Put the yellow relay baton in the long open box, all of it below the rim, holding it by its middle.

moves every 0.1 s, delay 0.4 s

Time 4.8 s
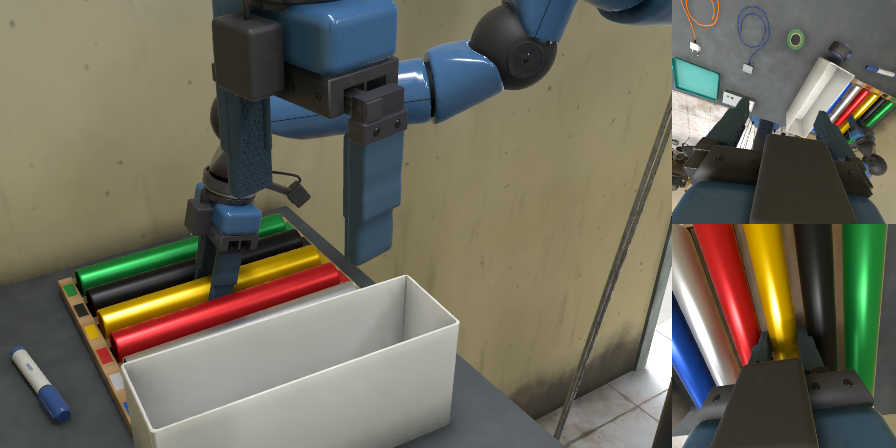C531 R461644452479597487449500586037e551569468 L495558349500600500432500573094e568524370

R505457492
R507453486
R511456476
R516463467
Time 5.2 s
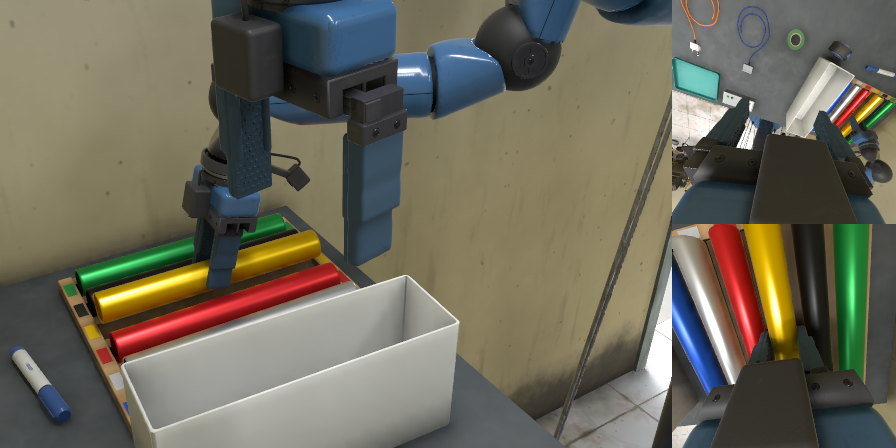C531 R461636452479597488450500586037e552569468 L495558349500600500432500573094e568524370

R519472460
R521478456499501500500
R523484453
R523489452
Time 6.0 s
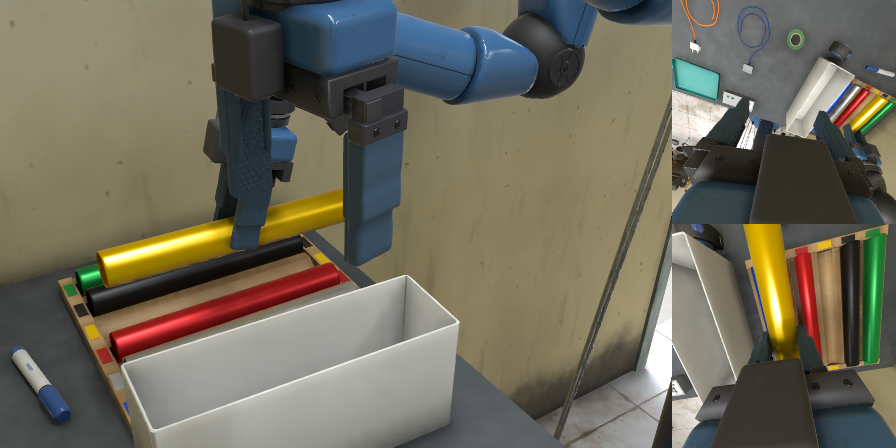C531 R473608427478597488451500587037e558570464 L495558349500600500432500573094e568524370

R517501466
R513501474
R510501481
R507501487
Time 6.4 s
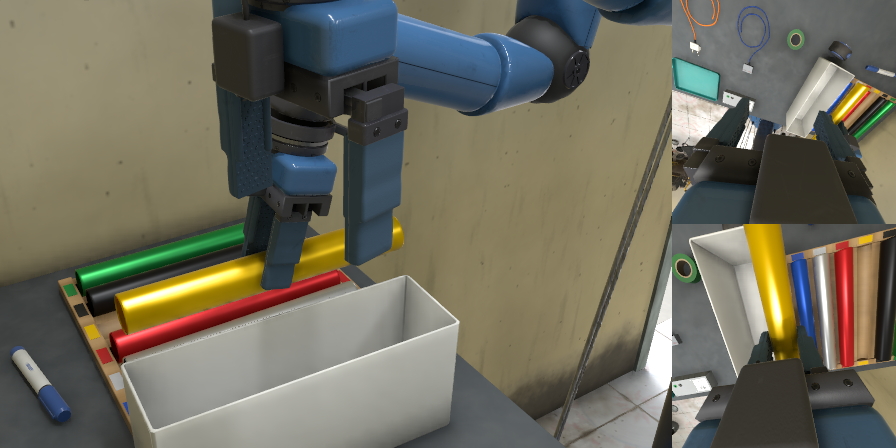C531 R484606404478597488451500587037e557570459 L495558349500600500432500573094e568524370

R504501492
R502500496
hold
hold
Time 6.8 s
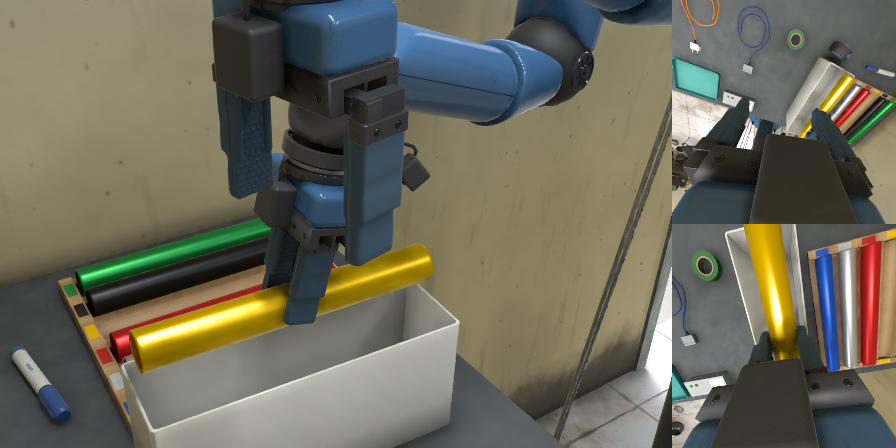C531 R489607393478597488452500588037e557569455 L495558349500600500432500573094e568524370

hold
R501504499501501499500
R501510499502501497500
R500519499502501496500
R500527500503501494500
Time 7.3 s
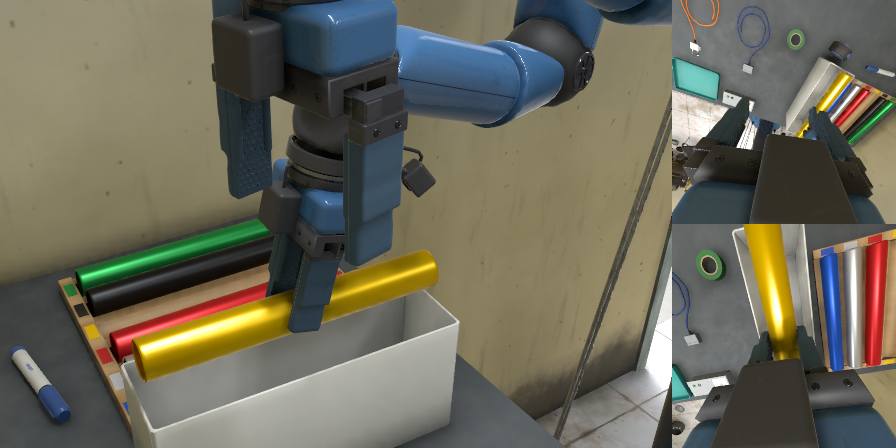C531 R490607391478597488452500588037e557569454 L495558349500600500432500573094e568524370

R500533501504500493500
R500535501504500492500
R501534500504500493500
R501530500503500494500
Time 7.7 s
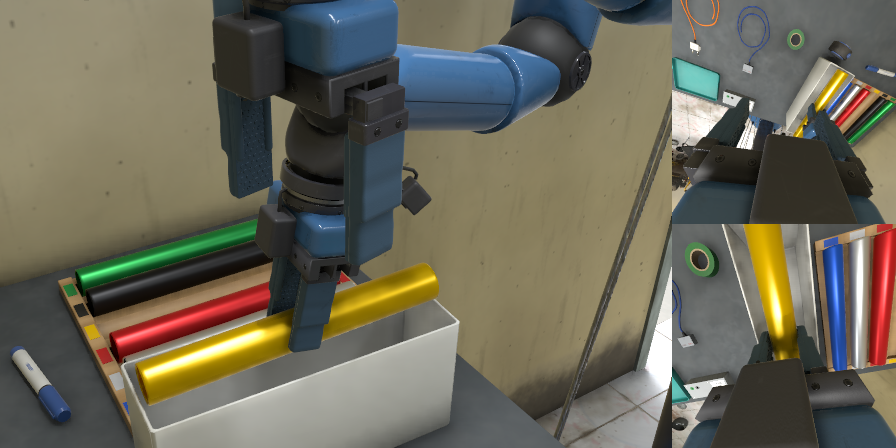C531 R490614391483598491453500588037e555568453 L495558349500600500432500573094e568524370

R501523500502500495500
R500516500501500497500
R500509500
R501504501
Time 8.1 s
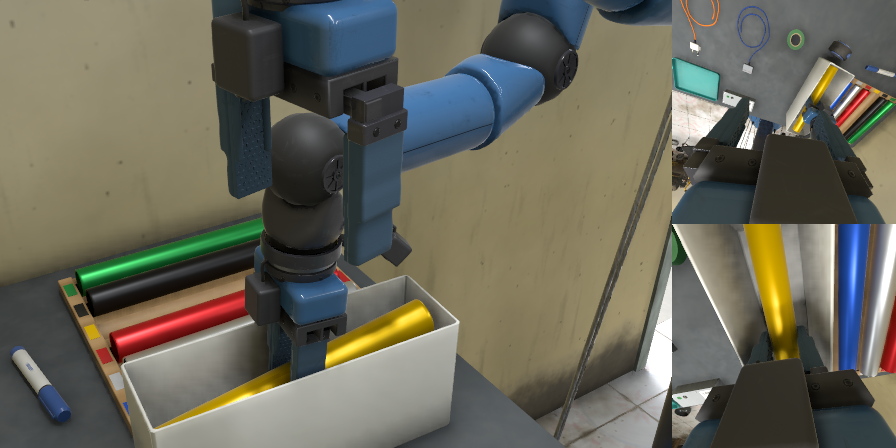C531 R490629391495600498453500588037e551566449 L495558349500600500432500573094e568524370

R501501501
R500500500
hold
hold
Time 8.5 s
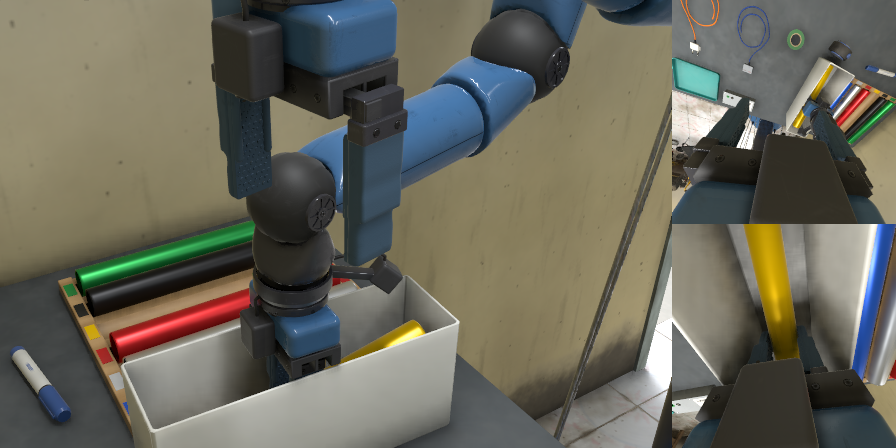C531 R490636391499600499453500588037e548565447 L495558349500600500432500573094e568524370

R500500500501500500511
hold
hold
hold
R501498500
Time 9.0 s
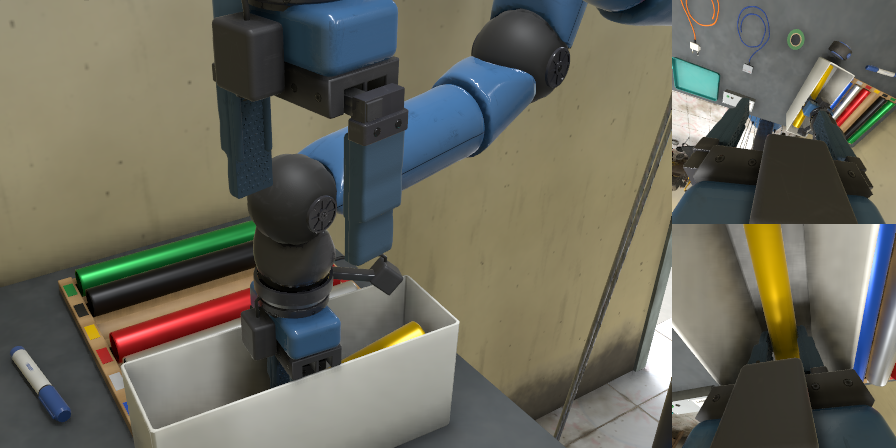C531 R490636391499600499453500588037e548565447 L495558349500600500432500573094e568524370

R500492500498500502500
R499485500497500506500
R498472499495500511500
R498460499492500514500
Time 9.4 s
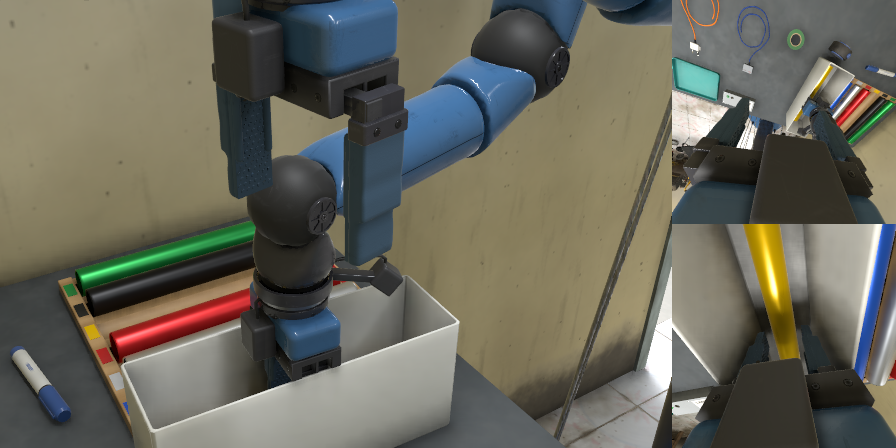C531 R490636391498600500453500588048e547565446 L495558349500600500432500573094e568524370

R498453499491500516500
R498451499491500517500
R499450500491500517500
R500451500491500516500
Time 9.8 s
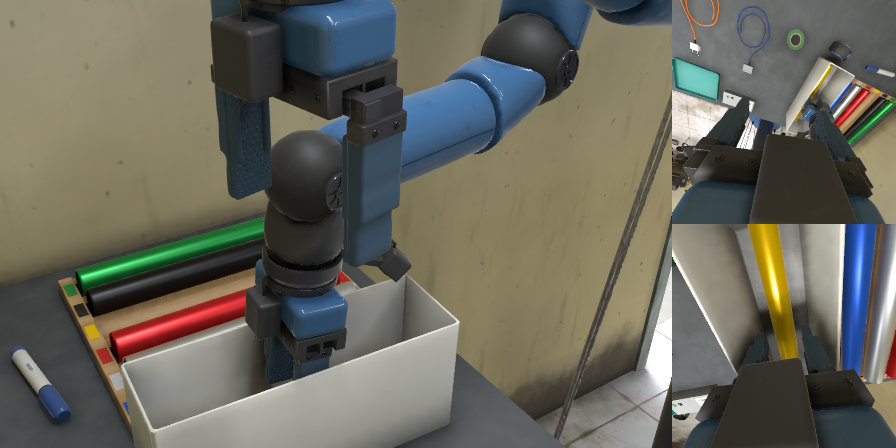C531 R489629391489599495453499588048e552567450 L495558349500600500432500573094e568524370

R501457500491500516500
R501465500492500516500
R500476500492500515500
R499486499493500513500
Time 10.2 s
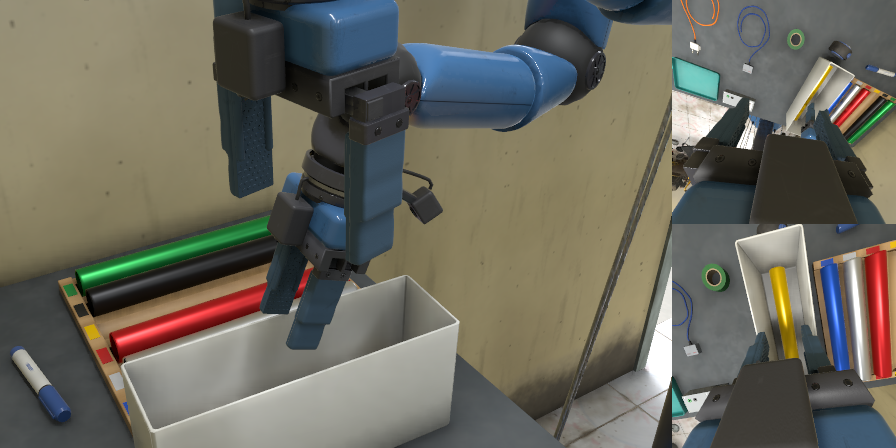C531 R489607391465592481453500588048e562570459 L495558349500600500432500573094e568524370

R499494500496500508500
R500498500
hold
hold
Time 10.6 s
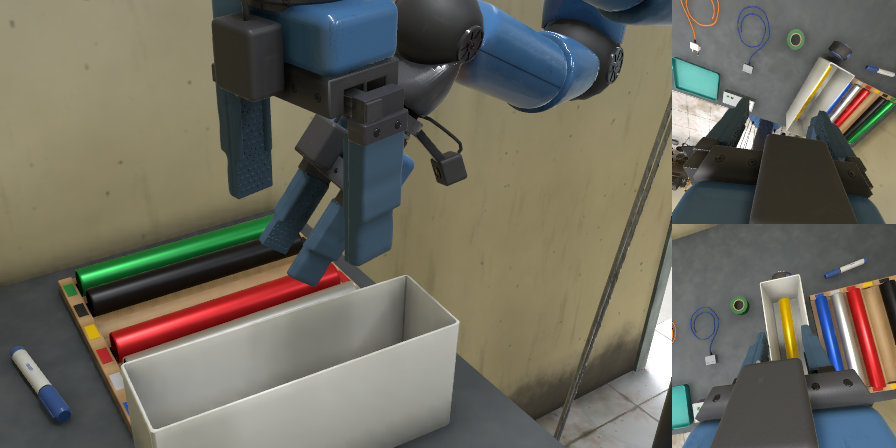C531 R489593391447580472453500588048e569571467 L495558349500600500432500573094e568524370

hold
hold
hold
hold
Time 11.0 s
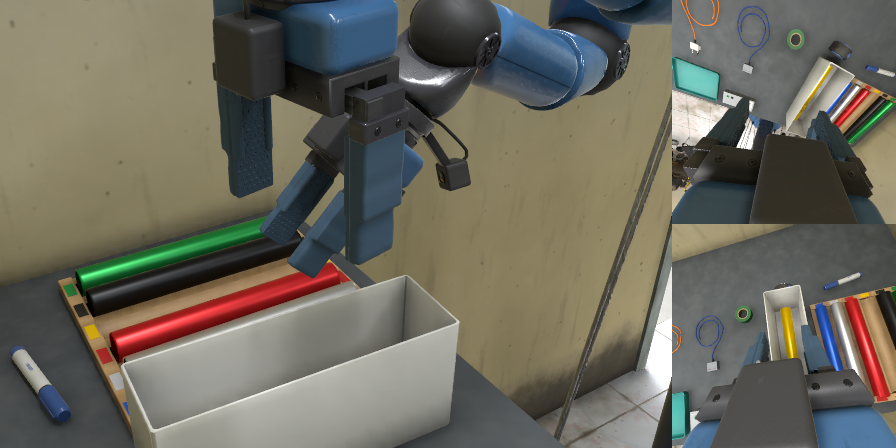C531 R489590391440573468453500588048e571571469 L495558349500600500432500573094e568524370

hold
hold
hold
hold
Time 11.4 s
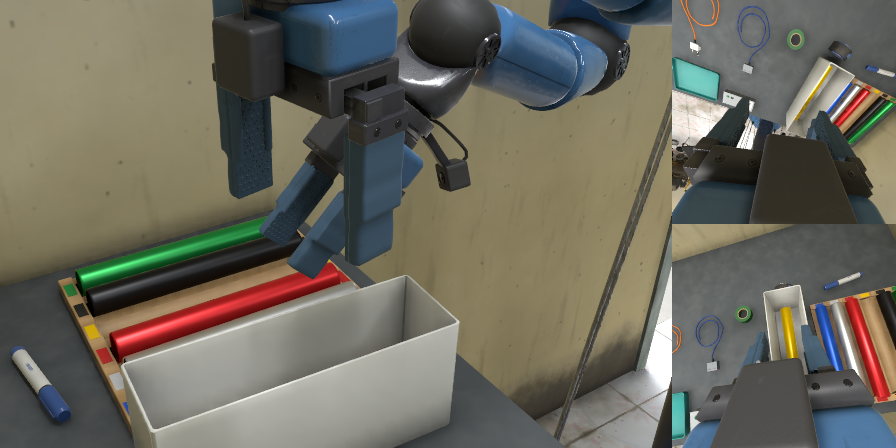C531 R489590390440573468453500588048e571571469 L495558349500600500432500573094e568524370

hold
hold
hold
hold
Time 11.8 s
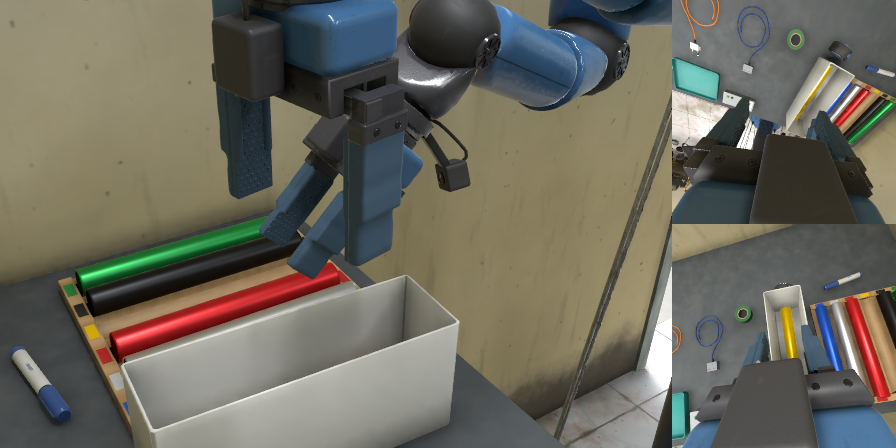C531 R489590390440573468453500588048e571571469 L495558349500600500432500573094e568524370

hold
hold
hold
hold
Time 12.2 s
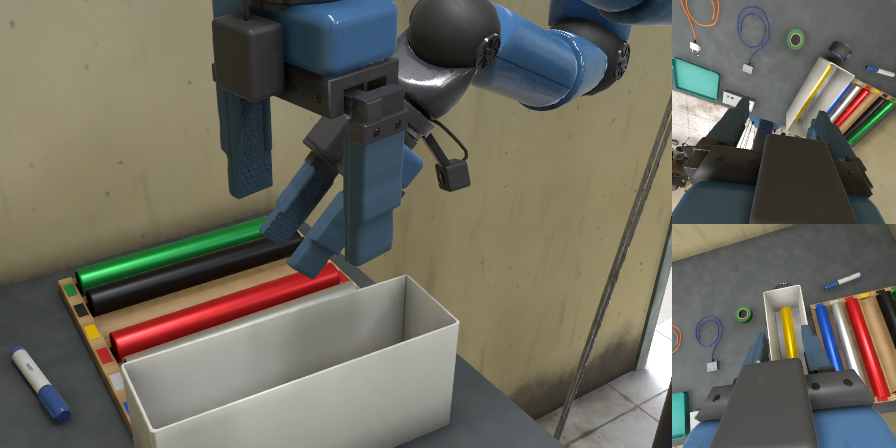C531 R489590390440573468453500588048e571571469 L495558349500600500432500573094e568524370

done
